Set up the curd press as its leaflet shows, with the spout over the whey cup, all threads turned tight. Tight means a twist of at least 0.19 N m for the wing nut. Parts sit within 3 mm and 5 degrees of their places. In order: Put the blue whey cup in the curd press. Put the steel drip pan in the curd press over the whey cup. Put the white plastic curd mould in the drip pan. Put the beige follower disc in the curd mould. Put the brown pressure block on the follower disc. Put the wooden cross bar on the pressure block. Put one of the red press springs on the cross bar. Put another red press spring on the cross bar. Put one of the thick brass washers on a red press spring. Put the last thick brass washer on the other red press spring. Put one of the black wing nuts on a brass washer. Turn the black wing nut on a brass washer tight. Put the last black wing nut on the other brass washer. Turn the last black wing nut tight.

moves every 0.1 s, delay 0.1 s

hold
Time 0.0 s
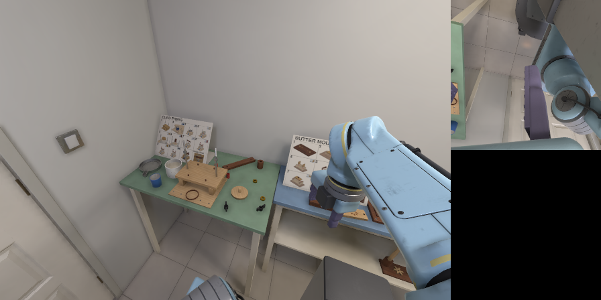C531 R563583311506600496510496401072e536536235 E435532

Re496497501
Re489493503
hold
hold
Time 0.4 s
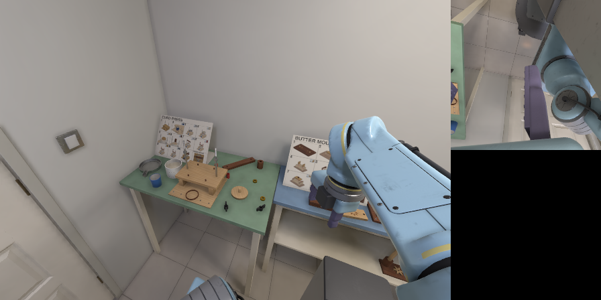C531 R563583311506600496510496401072e533535236 E435532

hold
B500500499
B501500493
B503500482
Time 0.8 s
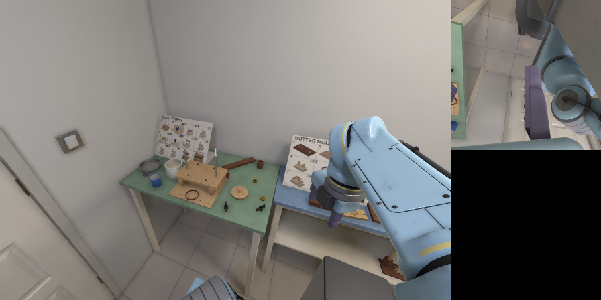C531 R563583311506600496510496401072e533535236 E435532

B506500470
B508501460
B509501451
B510501442
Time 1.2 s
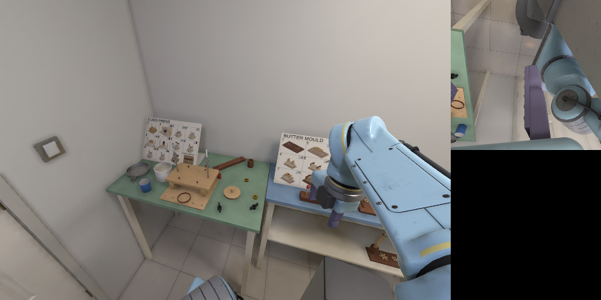C531 R563583311506600497510496401072e533535236 E435532

B512502435
B513503430
B514504426
B514505422
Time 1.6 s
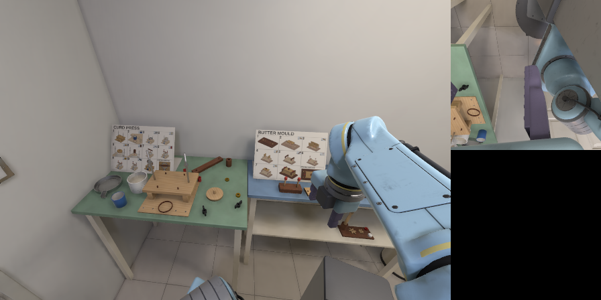C531 R563583311506600496510496401072e535535237 E435532

B514506422
B514506423
B513507426
B511507431
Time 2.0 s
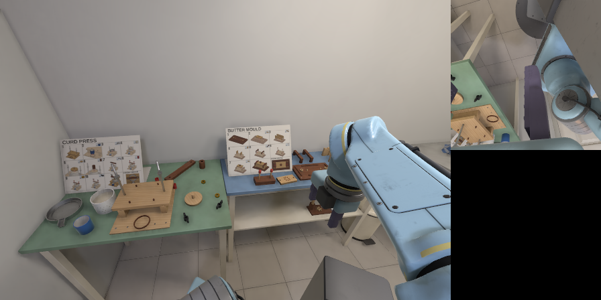C531 R563583311506600496510496401072e533535236 E435532

B510507436
B508507443
B506505452
B502502461
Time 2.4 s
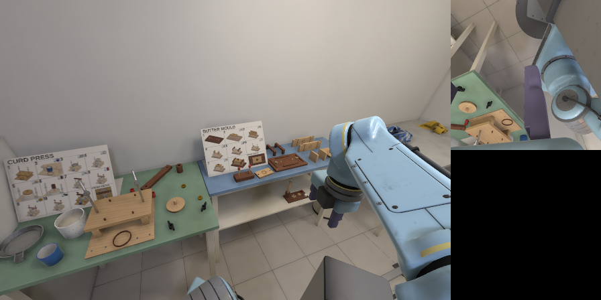C531 R563583311506600497510496401072e533535236 E435532

B500500471
B500499483
hold
hold
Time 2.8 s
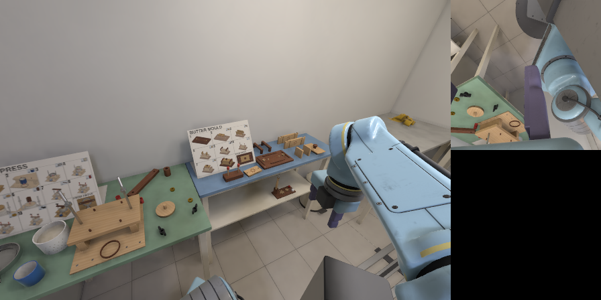C531 R563583311506600496510496401072e533535236 E435532

hold
hold
hold
hold
R500503500
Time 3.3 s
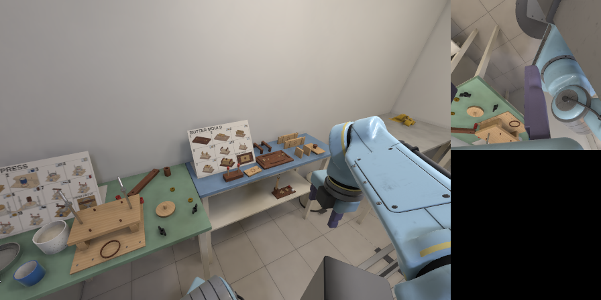C531 R563583311506600496510496401072e533535236 E435532

R500510500e500509500
R500517500e500518500
R500520500e500522500
R500518500e499520500
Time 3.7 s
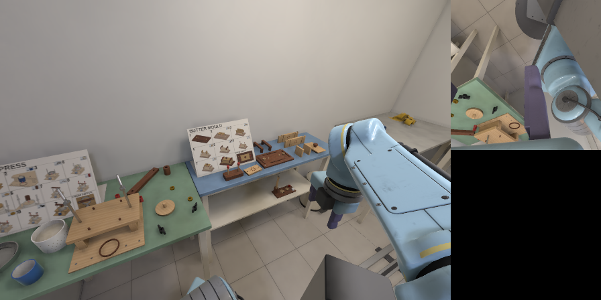C531 R563583311506600496511496401072e533536236 E435532

R500512500e499513500
hold
hold
hold
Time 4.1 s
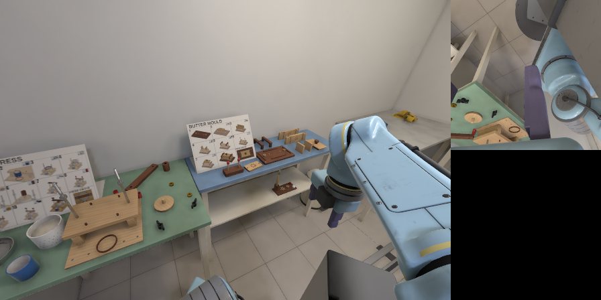C531 R563583311506600496510496401072e533534236 E435532

hold
E501500
E516505
E545515
E579526
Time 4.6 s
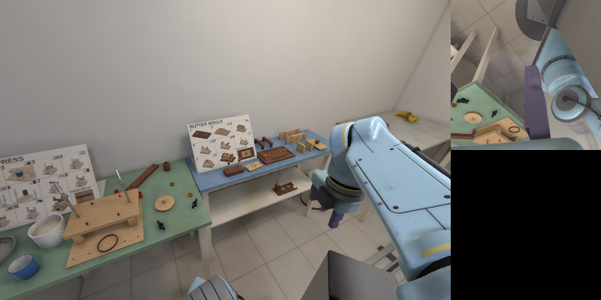C532 R566583309506600496507496400072e534534235 E436533

E607535
E620539
E615537
E592530
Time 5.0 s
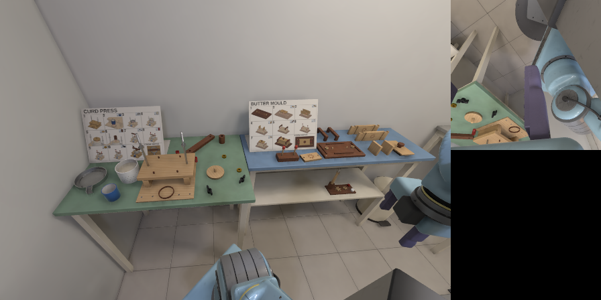C539 R593580282504600494470496405072e535531225 E458540

E557518
hold
hold
hold
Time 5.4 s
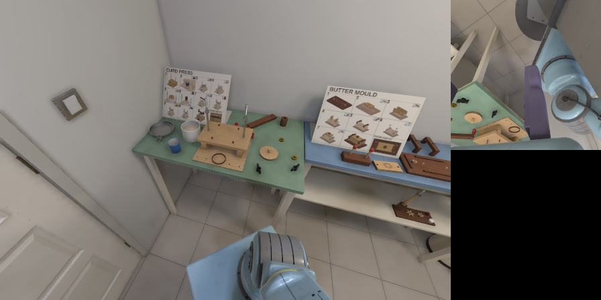C545 R605578253502600493442496419072e532529217 E476546

hold
hold
hold
R505497523503497498500e507495509
R511493546506493496500e517492513
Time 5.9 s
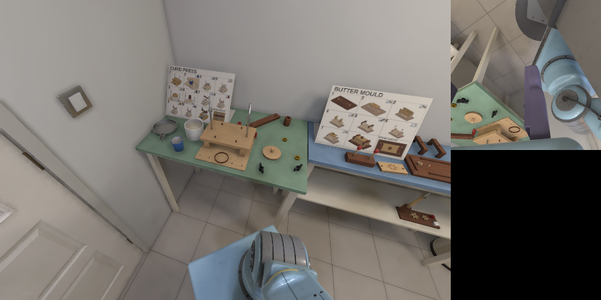C545 R605577253502600494441497419072e532529217 E477546

R513492557506492495500e524493512
R512492554506492495500
R512492554507492495500
R513492556507492494500
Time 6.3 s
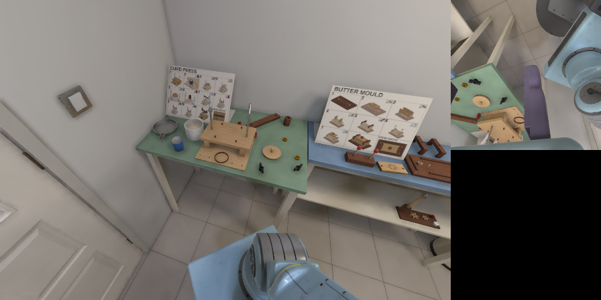C545 R612573280510599505453510412072e544525224 E477546

R513492555506492494500
R512492555506492494500
R513492556506492494500
R513491555506491493500
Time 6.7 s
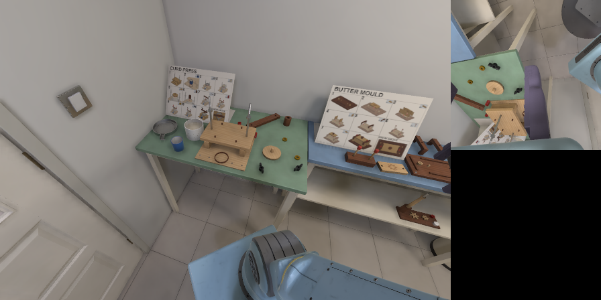C545 R617570304517597515465521409072e554521235 E477546

R510492555506490493500
R507494556506489493500
R501497557506486492500
R494500556505483491500
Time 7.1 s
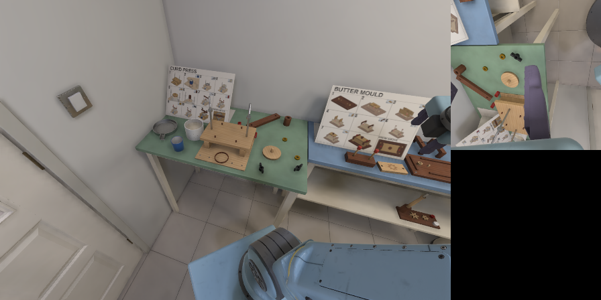C545 R619568328524593527484531406072e562519247 E477546

R485503553504479490500
R476507549503476489500
R467512542502473488500
R460515535501472488500
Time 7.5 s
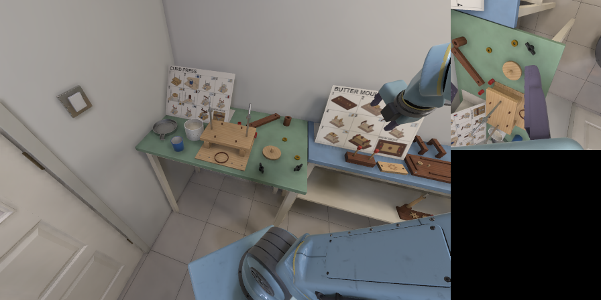C545 R612570347527589537517534407072e566518253 E477546

R456517528500472488500
R453519522499472488500
R451520518499472488500
R451520516499473488500
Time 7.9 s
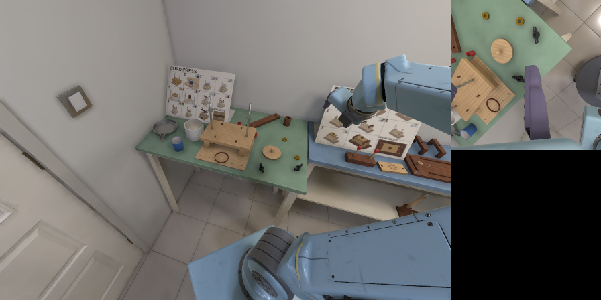C545 R592578359524585547559526423072e567519255 E477546

R451521515499474488500
R450521515499474487500
R451520515500474487500
R451520515500474486500
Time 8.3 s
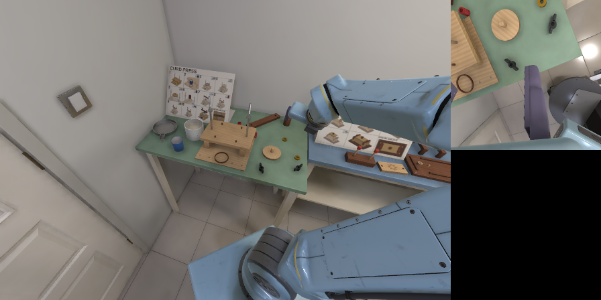C545 R570587366520581555588510453072e565517261 E477546

R452520515500475486500
R451520515501475485500
R451520515501476484500
R451519515501477484500
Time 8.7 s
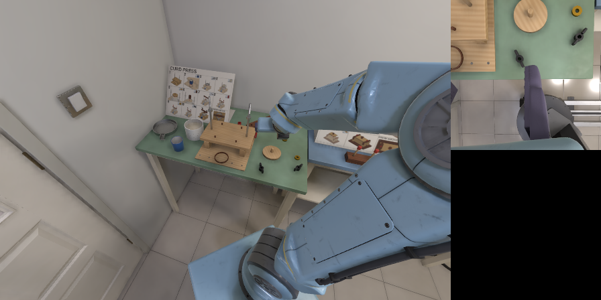C545 R549596373516577562599488489072e553513271 E477546

R453519515501478486500
R456518515501480488500
R456518516501483489500
R454518518501484490500
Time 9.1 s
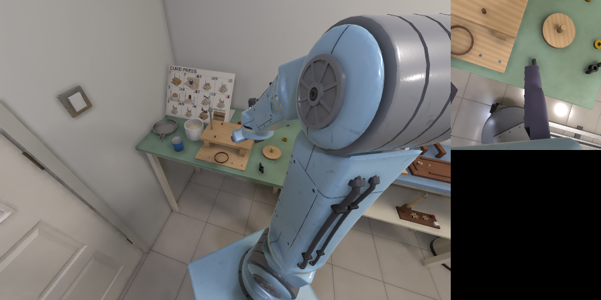C545 R528604379511573567593468519072e533511284 E477546

R452518520500485492500
R453517521499487494500
R453517523498489496500
R453516524498491498500
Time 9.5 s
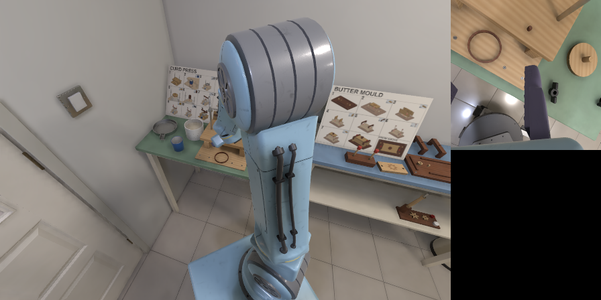C545 R505613389505573568581458540072e511516299 E477546

R452516525497493501500
R452516526496494504500
R454515527495497506500e454525518
R455515529494499508500e449531515
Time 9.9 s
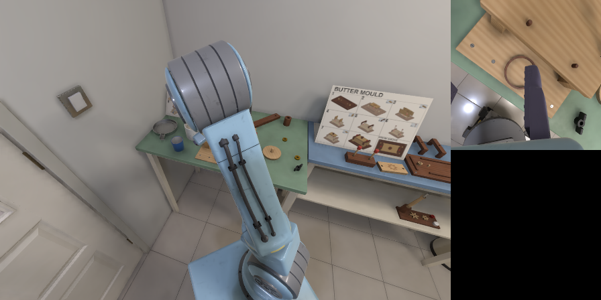C545 R484621401496577563579464549072e492526309 E477546

R454514529493501509500e455534516
R455514531493502511500e464534520
R456513530492502511500e473533524
R455513530492502511500
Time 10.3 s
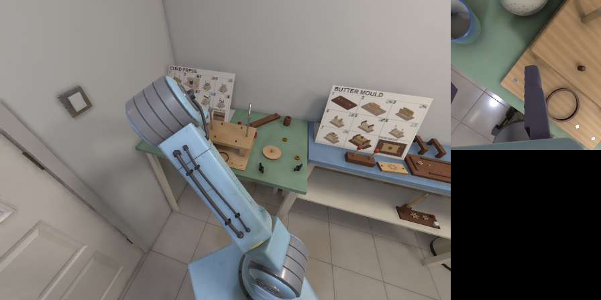C545 R464628413486583554584482550072e475541317 E477546

R455514531492502511500
R456514530491503510500
R470509521494502507500
R488503509
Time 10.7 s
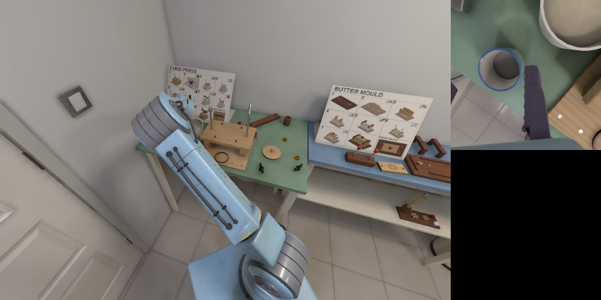C545 R447634424477587544587498549072e469555328 E477546

R499497502500500502500
R500498501
hold
R502511498
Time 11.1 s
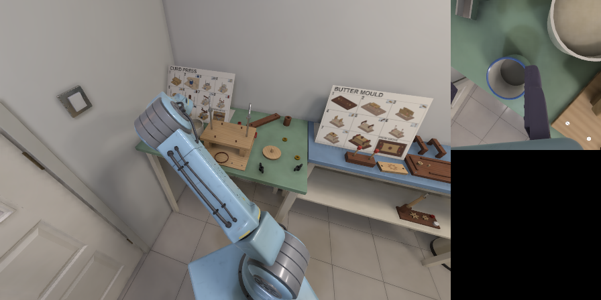C545 R446634425476587544587500549072e469556329 E477546

R504527495
R503532495499499500500
R502527497
R501523499500500500500
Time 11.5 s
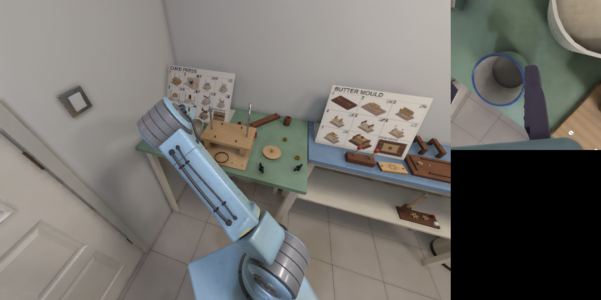C545 R447645423475587543587500549072e469559332 E477546

R500522500
R498518499
R496512498
R496506498
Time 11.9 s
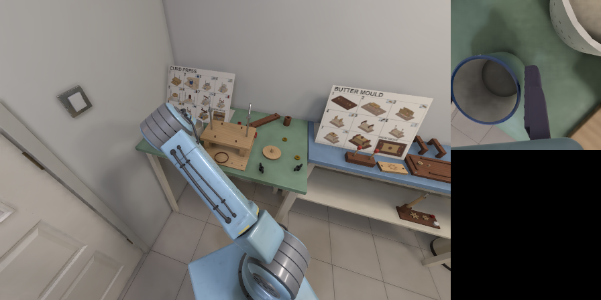C545 R447653423475587543587500549072e468562334 E477546

R498502499
hold
hold
R500500500500500500460
R500500500500500500460
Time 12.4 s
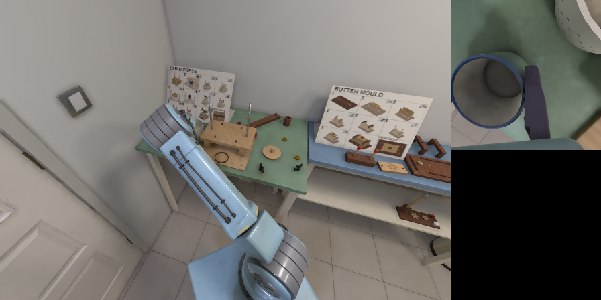C545 R446654423475587543587500549072e468563334 E477546

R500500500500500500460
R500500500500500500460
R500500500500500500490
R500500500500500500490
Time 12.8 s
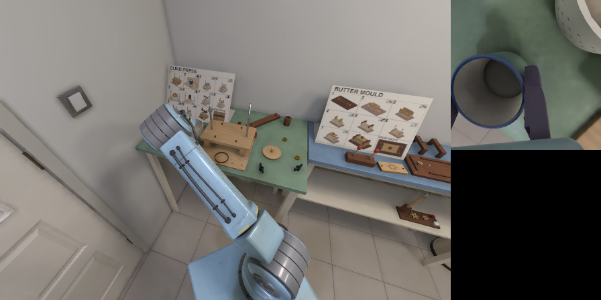C545 R446654423475587543587500549059e468563334 E477546

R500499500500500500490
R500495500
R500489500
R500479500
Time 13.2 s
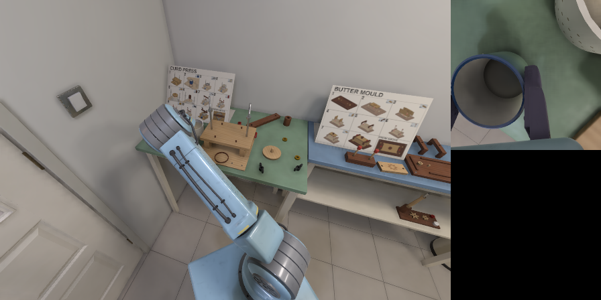C545 R446653422475587543587500549059e468562333 E477546

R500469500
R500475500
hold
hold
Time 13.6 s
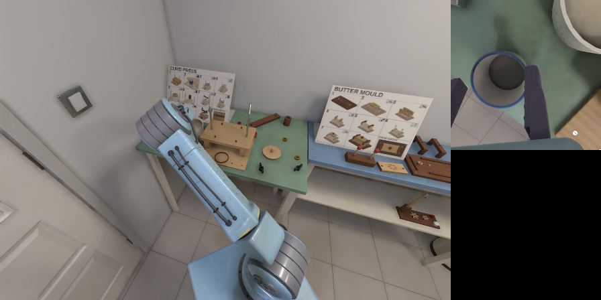C545 R446642423475587543587500549060e468558330 E477546

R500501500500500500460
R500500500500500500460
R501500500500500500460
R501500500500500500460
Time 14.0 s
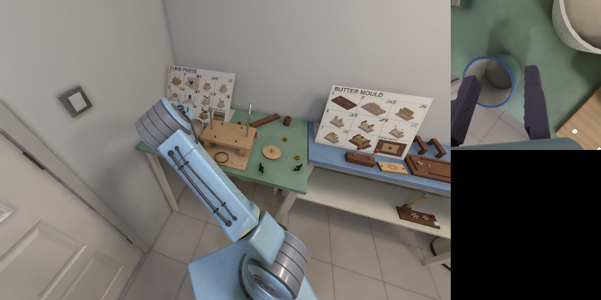C545 R446643423475587543587500549040e468558330 E477546

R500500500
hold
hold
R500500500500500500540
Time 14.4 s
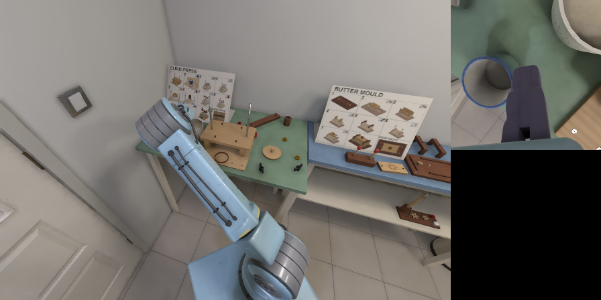C545 R446643423475587543587500549000e468558330 E477546

R500500500500500500540
R500500500500500500540
R500500500500500500540
R500500500500500500540
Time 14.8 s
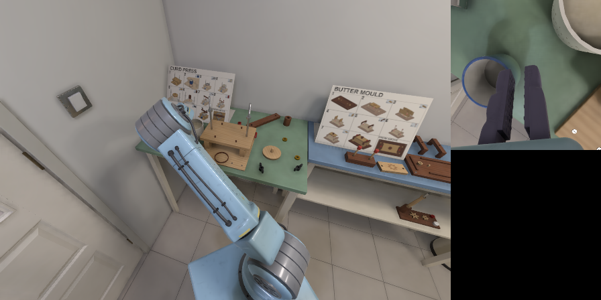C545 R446643423475587543587500549024e468558330 E477546

R500500500500500500540
hold
hold
hold
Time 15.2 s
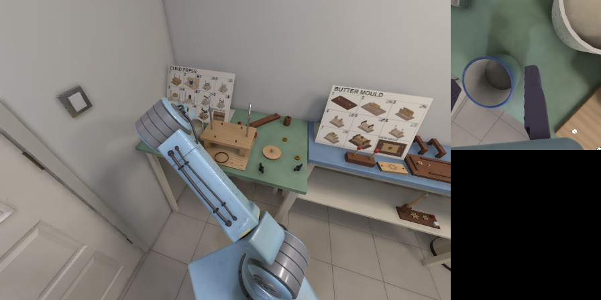C545 R446643423475587543587500549072e468558330 E477546

hold
R497502498
R492507494
R491512492500500499500
R495515496
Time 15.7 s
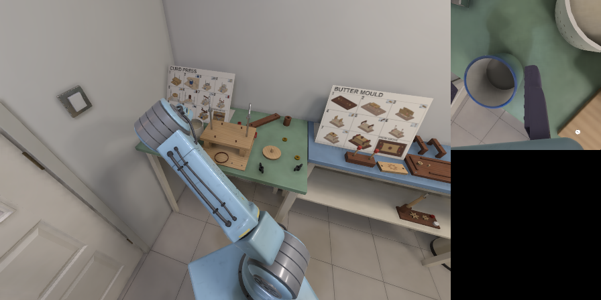C545 R444645421475587543587500549071e467559329 E477546

R498517499
R500518500
R499515499
R497511498
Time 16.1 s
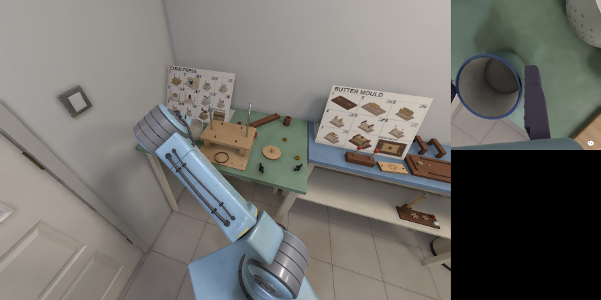C545 R443651420476587543587500549071e466562331 E477546

R496507498
R497503499
hold
hold
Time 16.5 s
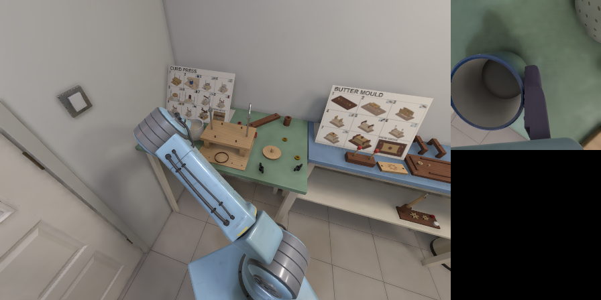C545 R442655420476587543587500549071e465563331 E477546

R500500500500500500460
R500500500500500500460
R500500500500500500460
R500500500500500500460
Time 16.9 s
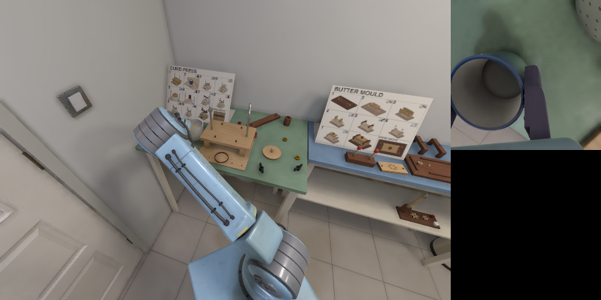C545 R442655420476587543587500549060e465563331 E477546

R500500500500500500490
R500500500500500500490
R500499500500500500490
R500493500
R500486500
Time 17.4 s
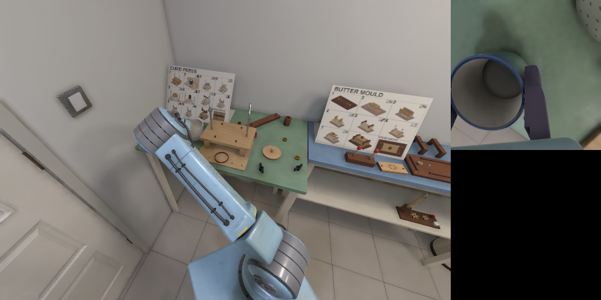C545 R442654420476587543587500549059e465563331 E477546

R500476500
R500470500
R500478500
hold
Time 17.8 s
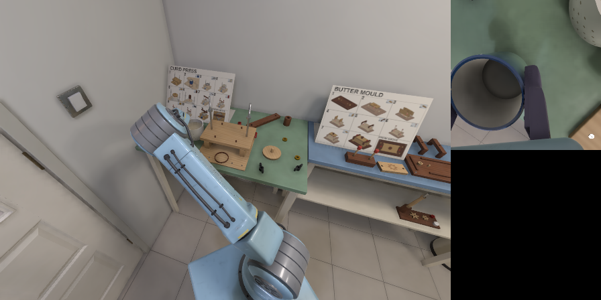C545 R442645420476587543587500549059e466559328 E477546

R500500500
hold
hold
hold
